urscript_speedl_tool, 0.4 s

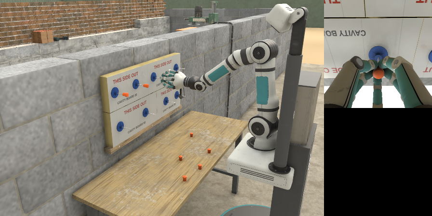R 0 443 1683, -85 -1 53, -30 -81 -50, 16, tips 0 -14 146, 14 -5 146, 9 14 146, -11 13 146, -15 -4 145. Base. Camera 882, -1 35 94, 100 2 0

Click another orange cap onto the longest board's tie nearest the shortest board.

speedl(in_tool([0.049, -0.021, -0.104, 0.18, 0.11, -0.02]), a=5)
rq_move(188)
set_thumb([0.000, -0.040, 0.002])
set_index([0.035, -0.010, 0.003])
set_middle([0.024, 0.028, 0.000])
set_ring([-0.020, 0.031, 0.001])
set_little([-0.039, -0.015, 0.005])
set_base([-0.001, 0.000, -0.001])
